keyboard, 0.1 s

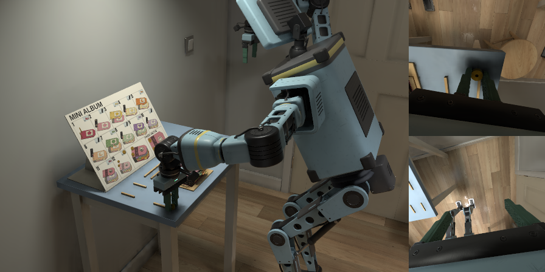R 221 527 1969, 0 100 0, 45 0 89, 110. L -108 798 1125, 0 100 0, -60 0 -80, 22. Base. Camera 813, 0 44 90, 100 0 0

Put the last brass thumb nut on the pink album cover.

L> r8 x10
